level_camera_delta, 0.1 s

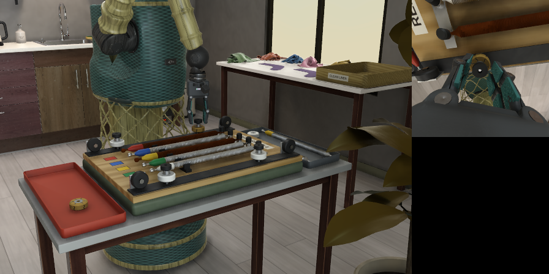R -33 430 1656, 0 100 0, -99 0 -13, 42. Base. Camera 556, 0 29 96, 100 1 0

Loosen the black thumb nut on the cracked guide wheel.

R500500501499553500500 B500500500
